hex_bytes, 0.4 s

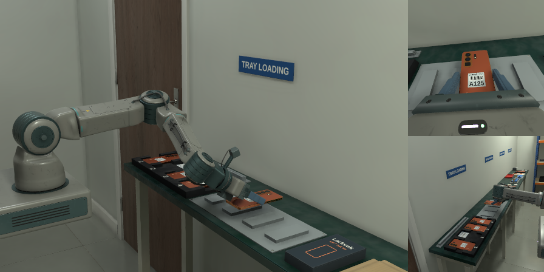R 147 546 1385, 71 55 44, 52 0 -85, 77. Base. Camera 618, 0 25 97, 100 0 0

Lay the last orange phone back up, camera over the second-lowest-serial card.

80C3538118008008005E4800800800
